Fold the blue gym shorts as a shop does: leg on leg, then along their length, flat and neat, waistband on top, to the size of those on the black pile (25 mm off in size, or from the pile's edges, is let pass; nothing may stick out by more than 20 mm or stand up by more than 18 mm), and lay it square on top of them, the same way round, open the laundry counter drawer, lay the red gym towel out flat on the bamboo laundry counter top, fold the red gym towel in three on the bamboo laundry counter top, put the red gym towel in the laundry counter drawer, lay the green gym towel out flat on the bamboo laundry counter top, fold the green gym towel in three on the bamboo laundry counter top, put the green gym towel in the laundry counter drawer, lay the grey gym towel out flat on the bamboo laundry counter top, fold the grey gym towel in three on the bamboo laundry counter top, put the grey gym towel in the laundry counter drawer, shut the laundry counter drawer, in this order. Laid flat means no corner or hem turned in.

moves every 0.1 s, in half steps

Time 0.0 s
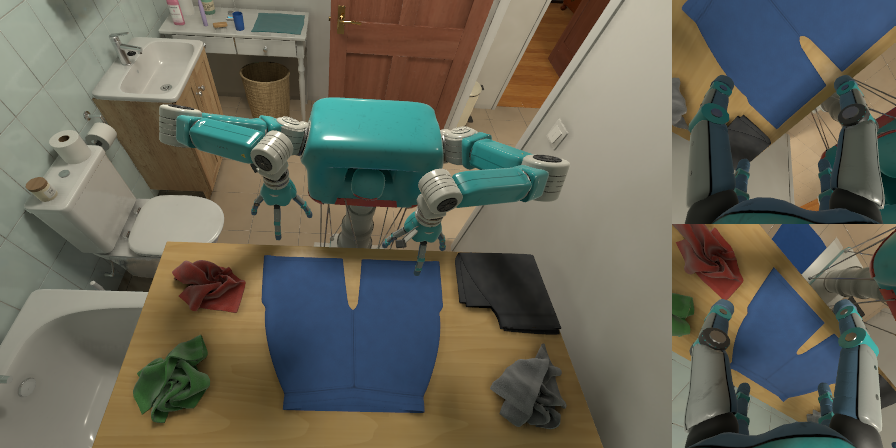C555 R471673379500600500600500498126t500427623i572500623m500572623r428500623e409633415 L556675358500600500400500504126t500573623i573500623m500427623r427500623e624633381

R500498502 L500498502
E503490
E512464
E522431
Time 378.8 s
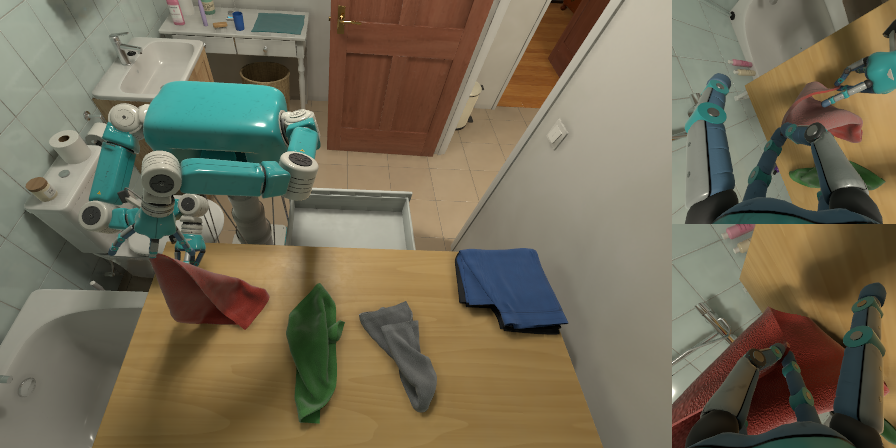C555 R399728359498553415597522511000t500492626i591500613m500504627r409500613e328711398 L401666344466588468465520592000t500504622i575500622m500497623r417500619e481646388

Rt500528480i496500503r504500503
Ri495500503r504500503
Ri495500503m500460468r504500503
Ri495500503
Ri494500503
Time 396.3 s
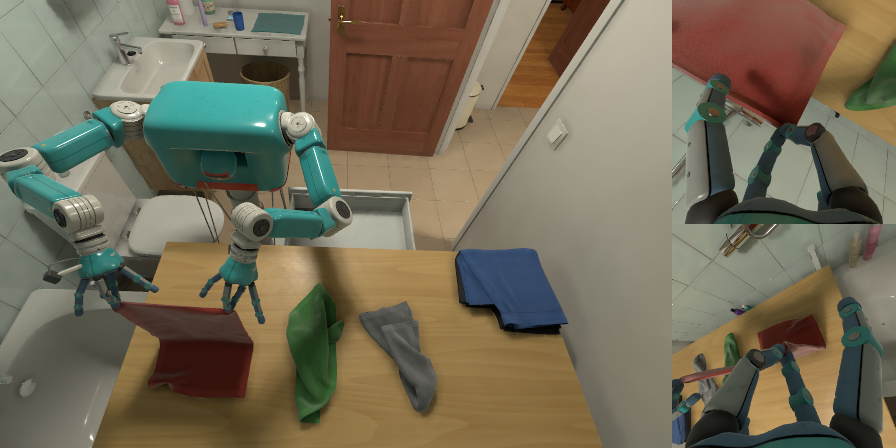C555 R382685322524574437474567570000t500493625i575500622m500503627r415500618e310657396 L445685320473574438530567567000t500504621i575500622m500496624r417500619e504689389

R501524528504496502500 L501524528506502496500e502524506
R501526530504498502500 L501524530506504496500e500530508
R501528532506498504500 L499526532506504498500
R501528532506496504500 L501528532506502498500
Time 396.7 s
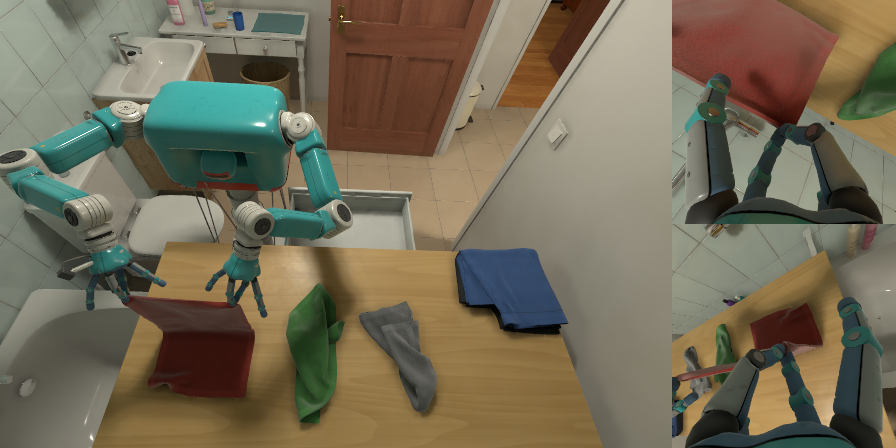C555 R382691328523577441471564571000t500493625i575500622m500503627r415500618e307659397 L445691327473577442533564570000t500504621i575500622m500496624r417500619e505694391

R501528534506496502500 L501528534506502498500
R501528534506498502500 L501528534506504498500
R501530534506498502500 L501530534506504496500
R503530536508496504500 L501530536506502496500
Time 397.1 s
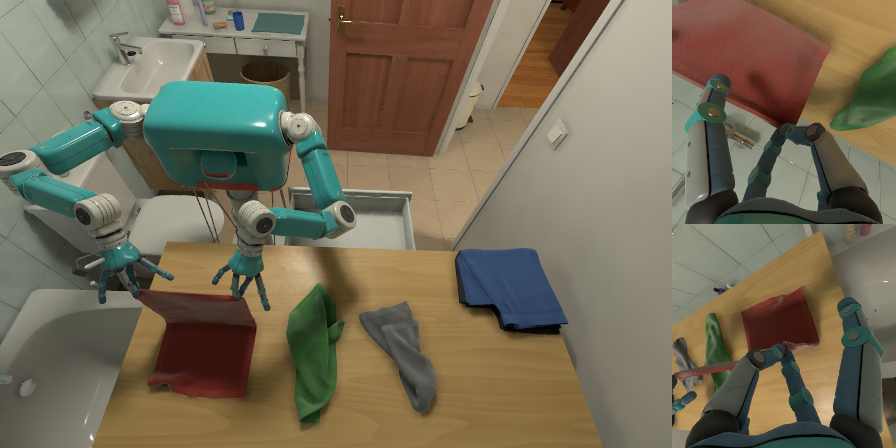C555 R382698336523580445468560573000t500493625i575500622m500503627r415500618e304662398 L445698334474580446536560571000t500504621i575500622m500496624r417500619e508698393

R501530536508496504500 L501530536508502498500
R501530536508496502500 L501530536508504498500e508528514
R501532538506496502500e490506504 L503532538506504496500e506528514
R501532538506496504500 L501532538506504496500
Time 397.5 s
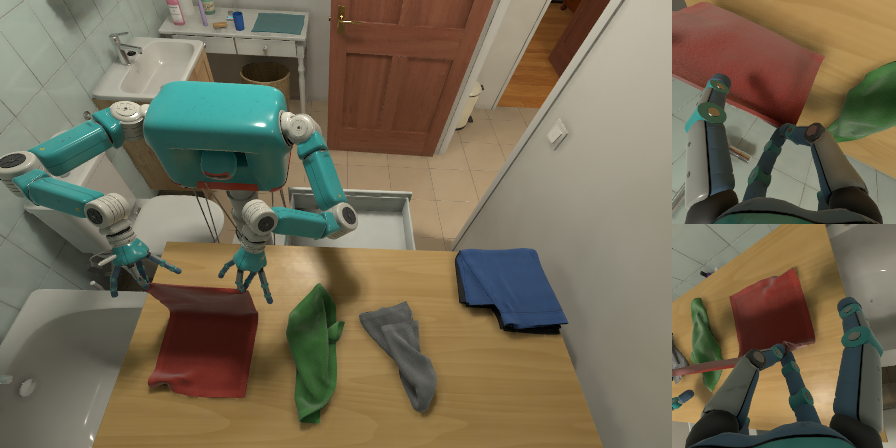C555 R382706343523583450465555576000t500493625i575500622m500503627r415500618e303664399 L446706342474583451539555573000t500504621i575500622m500496624r417500619e510704396

R501532538506496504500 L501532538508504496500
R501534540508496504500 L501534538508504498500
R501534540508496502500 L501534538506504498500
R503532540506496502500 L501534540506504496500
